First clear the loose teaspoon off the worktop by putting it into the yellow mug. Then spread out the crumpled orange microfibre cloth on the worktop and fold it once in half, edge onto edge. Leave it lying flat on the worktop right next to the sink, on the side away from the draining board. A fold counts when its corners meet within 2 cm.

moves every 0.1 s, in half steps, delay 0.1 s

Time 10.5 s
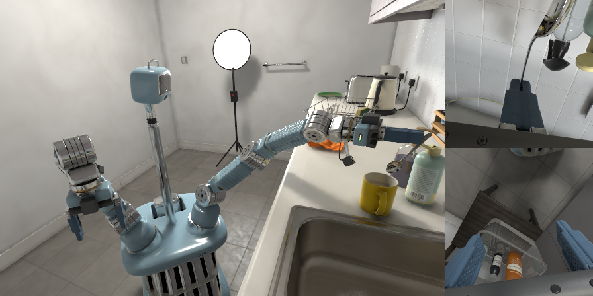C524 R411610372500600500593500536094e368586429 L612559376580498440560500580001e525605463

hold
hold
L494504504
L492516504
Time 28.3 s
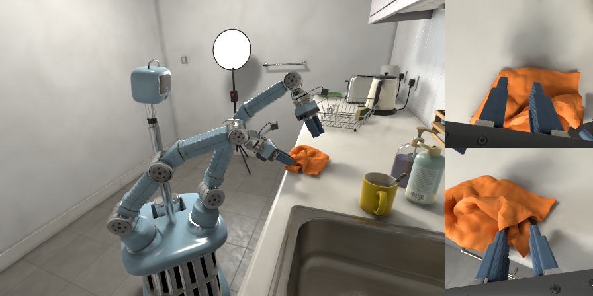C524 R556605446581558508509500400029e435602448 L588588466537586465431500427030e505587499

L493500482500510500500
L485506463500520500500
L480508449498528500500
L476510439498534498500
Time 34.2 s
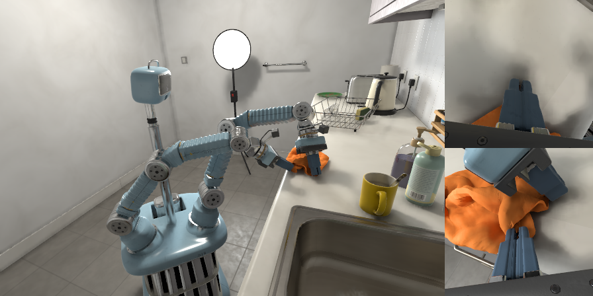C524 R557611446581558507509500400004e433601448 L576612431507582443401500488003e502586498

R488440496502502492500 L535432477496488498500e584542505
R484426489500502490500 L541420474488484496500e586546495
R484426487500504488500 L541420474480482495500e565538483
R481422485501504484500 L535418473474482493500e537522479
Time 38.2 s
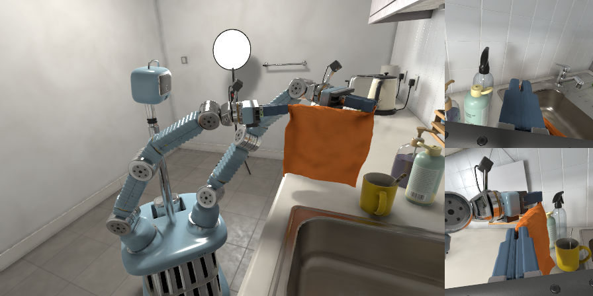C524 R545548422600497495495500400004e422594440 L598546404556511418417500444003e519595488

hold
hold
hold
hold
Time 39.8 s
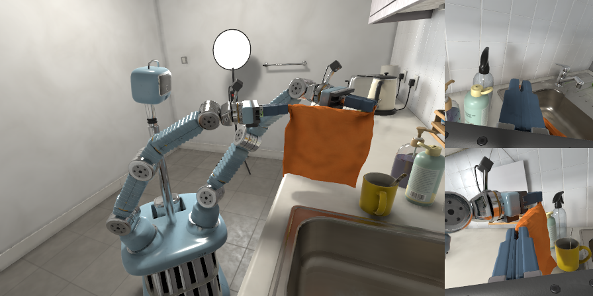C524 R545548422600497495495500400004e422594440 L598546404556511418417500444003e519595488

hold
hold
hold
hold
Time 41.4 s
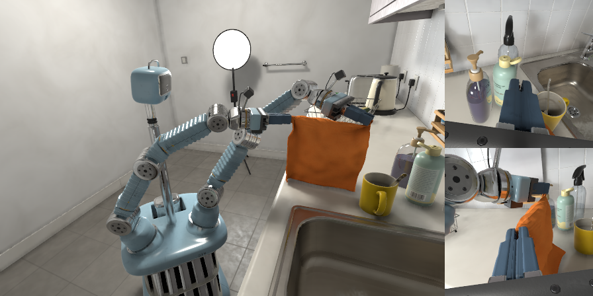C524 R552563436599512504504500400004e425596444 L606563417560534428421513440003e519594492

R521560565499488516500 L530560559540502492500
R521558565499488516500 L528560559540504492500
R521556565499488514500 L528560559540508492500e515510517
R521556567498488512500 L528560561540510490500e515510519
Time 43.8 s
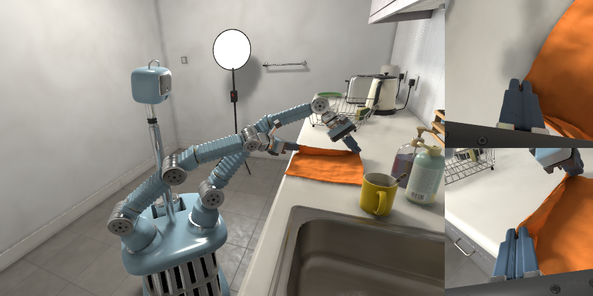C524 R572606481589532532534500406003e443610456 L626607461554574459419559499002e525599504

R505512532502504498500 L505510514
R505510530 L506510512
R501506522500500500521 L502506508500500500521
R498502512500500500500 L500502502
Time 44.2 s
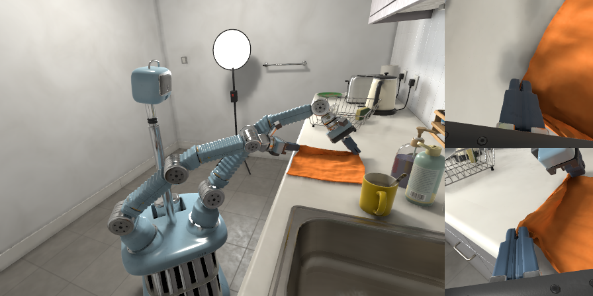C524 R575609485590531530531500405006e444612459 L628610463554574459419559499010e525599505

hold
hold
R494496502 L496494502
R490488500 L494486504
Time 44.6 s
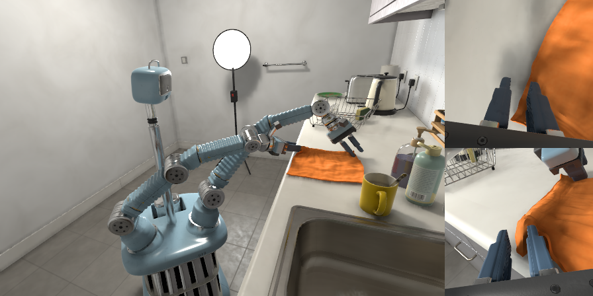C524 R574609486590531530531500405024e444611459 L628610463554574459419559499023e525600505

R486474497500500500506 L492474506498500500506
R478462493 L488460506496496502500
R474456491 L486454503492492504500
R474462487498502502500 L484460493484486509500
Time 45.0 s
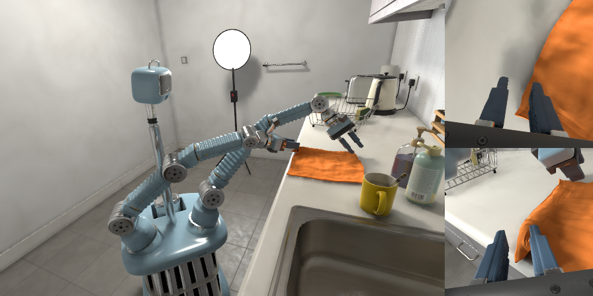C524 R571603485590531530531500405030e442609459 L626604464554573458418558495029e526600503

R481474483498502504500 L488474488477480513500
R485486483498502504500 L491482482473476517500
R487490481500504504500 L493484482471476517500
R485488483 L491484480469476517500
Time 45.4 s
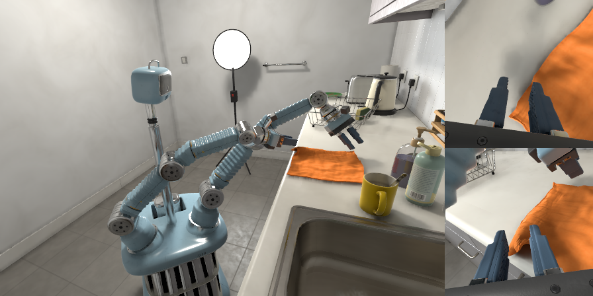C524 R568599481590534528529500404030e440607458 L625600460553571454415546474029e528601501

R485488485498504504500 L491484482471474517500
R485488483 L491484482471474517500
R487488485498502504500 L493486480471474517500
R487488483500504504500 L493486482471474519500
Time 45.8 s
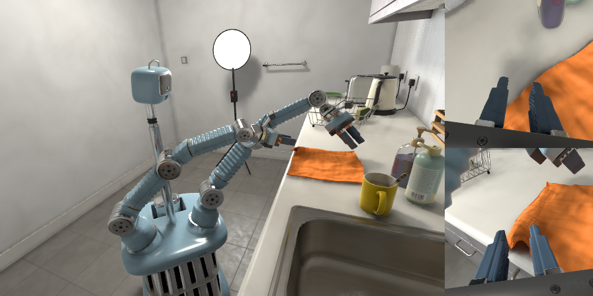C524 R566597478590536526528500404030e438605457 L623598456553568449417528451029e526599502

R487488483500504504500 L493484482471476517500
R485488483 L493484482471476517500
R487492483498502504500 L493486484473478515500e494496508
R488492490 L493488486480482511500
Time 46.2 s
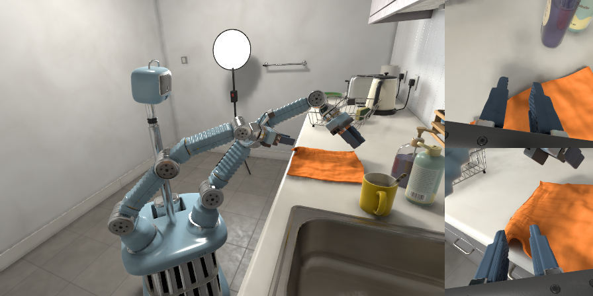C524 R564596474589538524526500403030e437604456 L622595452554564445425507434029e524598502

R492494496498502502500 L494492494488488508500
R494494498 L496492496494494504500
hold
hold
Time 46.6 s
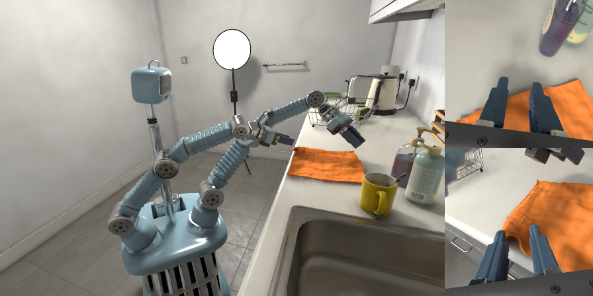C524 R563595474589540523525500403030e437604457 L622595451554563445429500430029e524598502

L496496502
hold
hold
R494500490500502502500 L486498505502498502477
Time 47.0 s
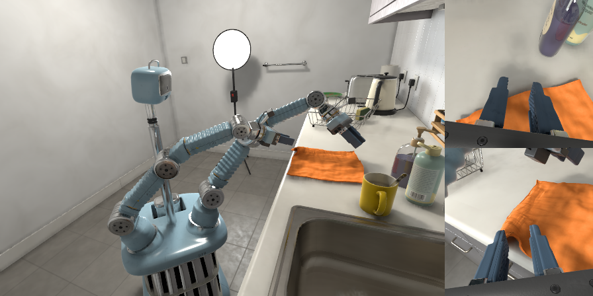C524 R563595474589540523525500403030e437604457 L622595451554563445429500430029e523598502

R491504474500504504500 L471500513504492504500
R484510447500508508500 L447504524508484508500
R479516425498512512500 L429512533510478512500
R476522403497516516500 L412516541511472516500
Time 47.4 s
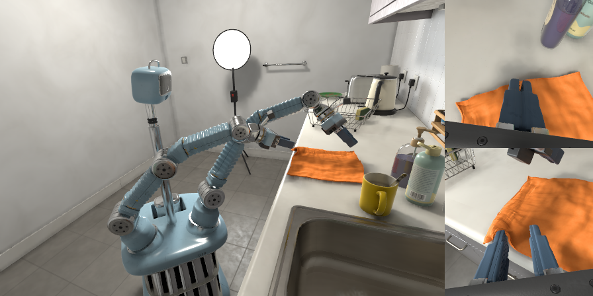C524 R561598464588544518520500402030e435602454 L613596455556568453436500423003e510590501

R474524395497516518500 L406518542513470519500
R474524397497516518500 L402518544515470519500
R478522409497514516500 L402518544515470519500
R483514435498512512500 L404518544513470519500e416486447
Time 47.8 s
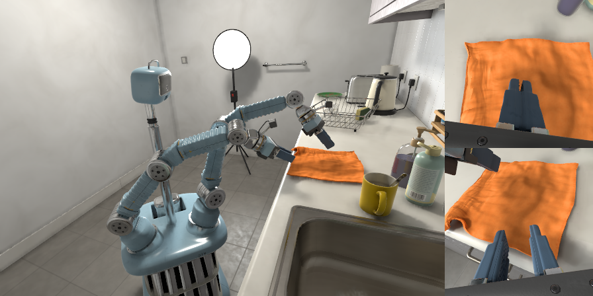C524 R556603444583555508509501400030e434602448 L595601464555578471453500412003e488582491

R488508459498508508500 L406518542513470519500
R493502482 L414522541513474517500
L425526533511482514500
L443534526506488510500
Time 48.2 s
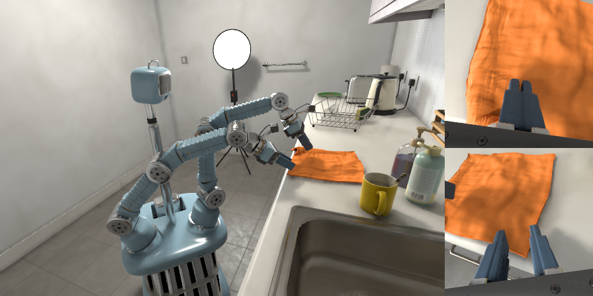C524 R555604438582558505506500400030e434602446 L578606471551585487469504405003e473581482

L461536516
L476532511502498502500e472504487
L484522509502500500517e483504485
L491510514e494502492
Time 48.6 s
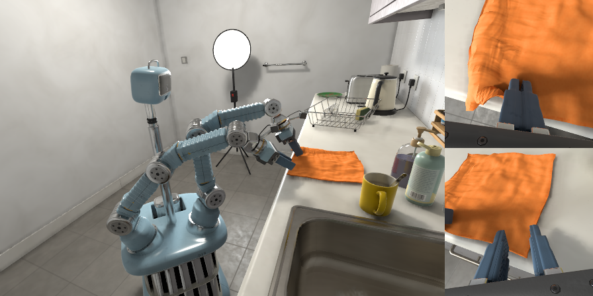C524 R555604438582558505506500400030e434602446 L573613474549586489472504404004e466582479

L499500520500502500534e504498502
L505498524e510498506
L505498522500500500523e512498508
L505498522
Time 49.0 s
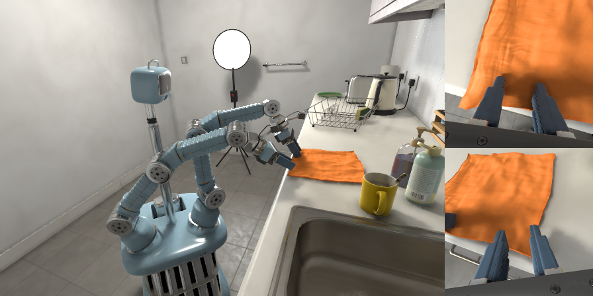C524 R555604438582558505506500400030e434602446 L573613478549586489471504404045e467582480

L505498522500500500520
L505498524
L505498520502500500514
L503498518502500500500
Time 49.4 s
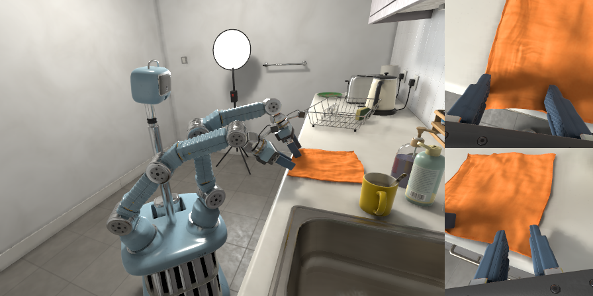C524 R555604438582558505506500400030e434602446 L575612482549586489472504404083e468582482

L503498516
hold
hold
hold
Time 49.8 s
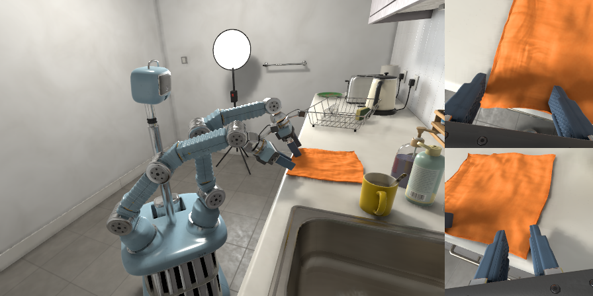C524 R555604438582558505506500400030e434602446 L575612484549586489471504404084e469581483

L500496502
L500484502
L500470502
L498456502
L496450500
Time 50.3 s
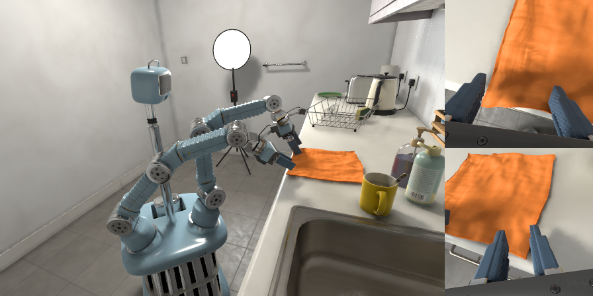C524 R555604438582558505506500400030e434602446 L575608484549587489471504404084e471581483

L498456500
L498468500
L498482502
hold
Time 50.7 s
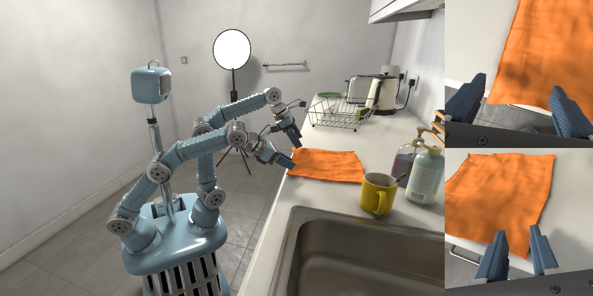C524 R555604438582558505506500400030e434602446 L575602484549587489471504404084e473581484

hold
hold
L502494494500504500460
L509492484498508500460
L517492469498514500460
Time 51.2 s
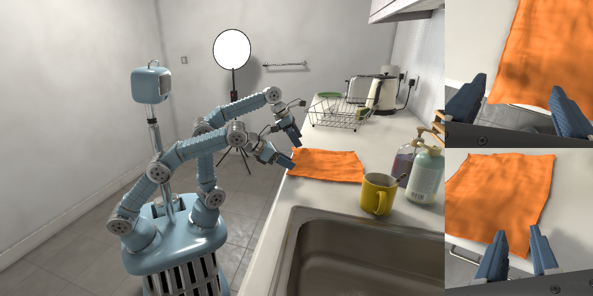C524 R555604438582558505506500400030e434602446 L576601483549587489470504405068e474581485

L526490455498518500469
L532488441498524498500
L539486433496530498500
L539486429494532500500
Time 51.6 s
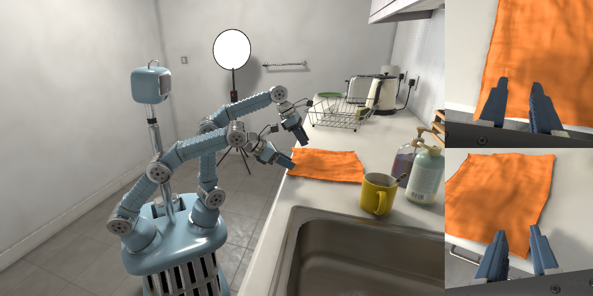C524 R555604438582558505506500400030e434602446 L582600474547586481457503410030e482581489

L541488430494532500500
L541490428494530498500
L541492424494528496500
L541494420494526494500
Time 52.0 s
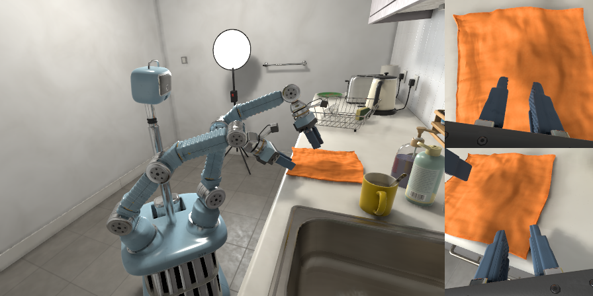C524 R555604438582558505506500400030e434602446 L590598459541586469439501421030e499585495

L541498416490524494500
L544504410488520492500
L546510402486516489500
L546514396488514488500
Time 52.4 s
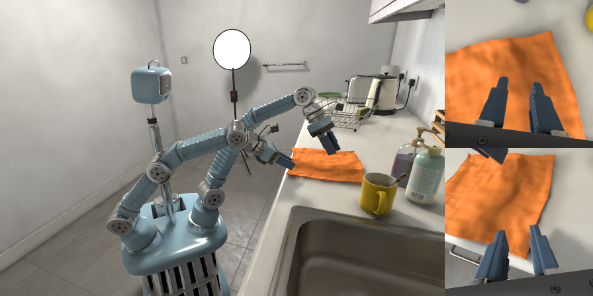C524 R555604439582558505506500400030e434602446 L599599442539582458427499431030e518594500

L544514398486514487500
L542514406488512488500e560544456
L535512421488510490500e548540458
L526506443492508492500e533530463
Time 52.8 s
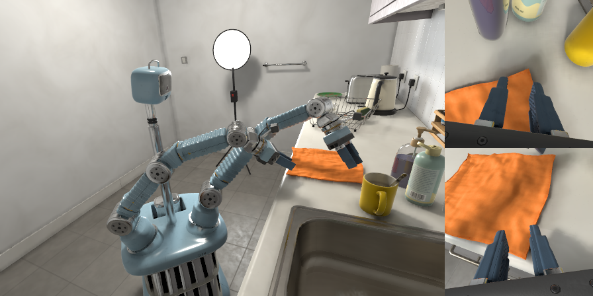C524 R555604438582558505506500400030e434602446 L608603422540575448421499438030e530603491

L515502465494504494500e517518475
L507498484e508508488
hold
hold
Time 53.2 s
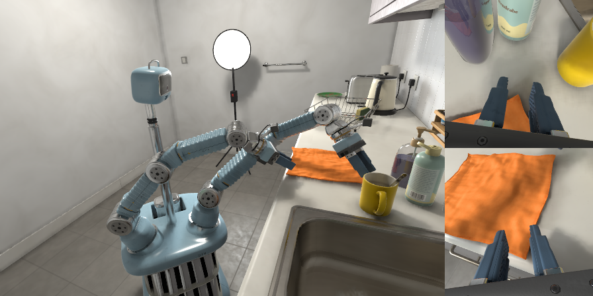C524 R555604438582558505506500400030e434602446 L611605415541572444420500440030e532605488

hold
L496496502
R498498502
R498504504 L496502502
R498512504e494496494 L496512504
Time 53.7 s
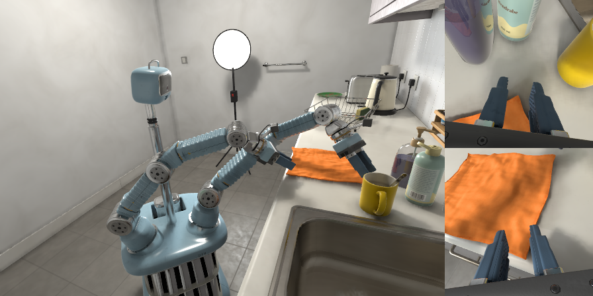C524 R555604438582558505506500400030e434602446 L611605415541572444420500440030e532605488

R498524506e486490491 L494524504
R496532506 L494530504
R496528506 L494528504500502500500
R496520502 L496520504
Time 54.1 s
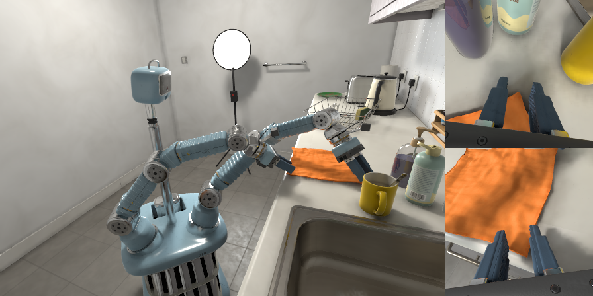C524 R555610439582558505506500400030e431599445 L610610415542572444420500440030e531603494

hold
R498502500
hold
R498498502500500500495 L498498500500500500495
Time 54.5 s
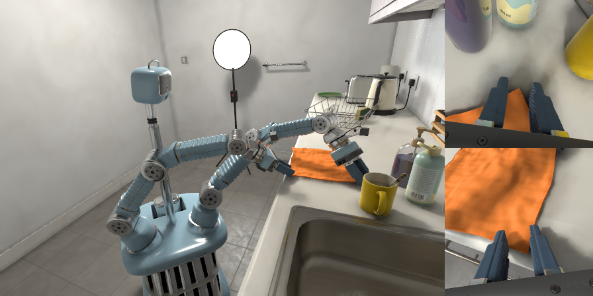C524 R555612439582557505506500400030e430599445 L610612415541572444419500441030e530603495

hold
R498498502500500500495 L498498500500500500495
R498498500500500500495
R498498500500500500495 L498498502500500500495
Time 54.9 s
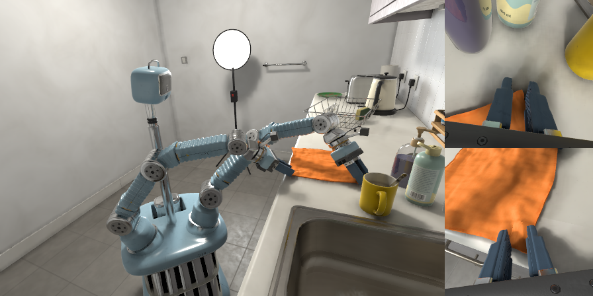C524 R555612440582557505506500400020e430599445 L610612415541572444419500441020e530603495

R498498500498500500495
hold
hold
hold
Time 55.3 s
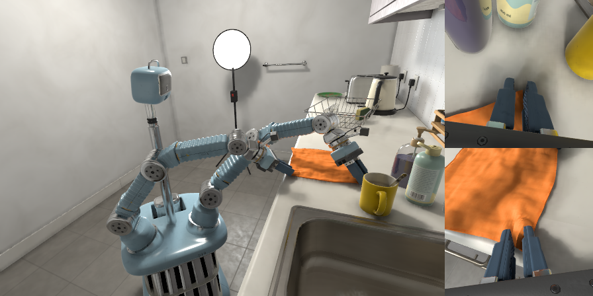C524 R555612439582557505506500400015e430599445 L610612415541572444419500441015e530603496

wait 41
R498498502500500500495 L498498500500500500495
hold
R498498500500500500495 L498498500500500500497
R496498500500500500497
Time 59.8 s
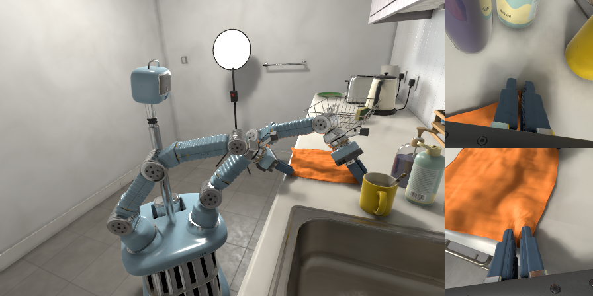C524 R555612440582557505506500400009e430599445 L610612415541572444419500441005e530603495

L498498502500500500497
R498498502500500500497
hold
hold
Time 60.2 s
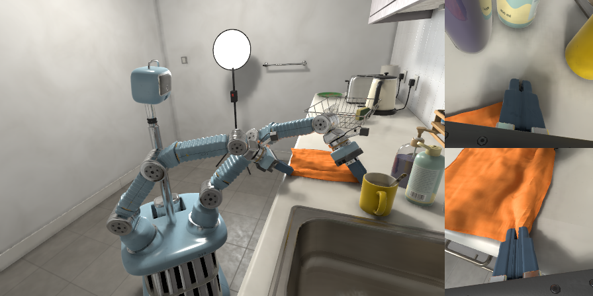C524 R555612439582557505506500400003e430599445 L610612415541572444419500441003e530603496

hold
L498498500500500500505
R498498500500500500505
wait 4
R496486502 L498484502
R498470506498498498500 L498470506500500498500
R499450516496492494500 L497450514500500494500
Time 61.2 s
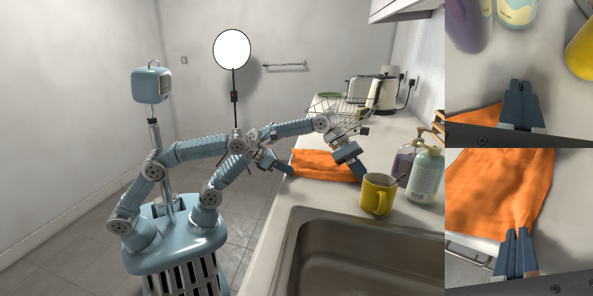C524 R555610440582557505506500400003e431599445 L610610416541572444419500441003e530603494

R501434526492488488500 L499434524500502488500
R502432540487484483500 L505432538503504482500
R508438552483480479500 L510438548505508476500
R512448561479476477500 L512446557507510474500
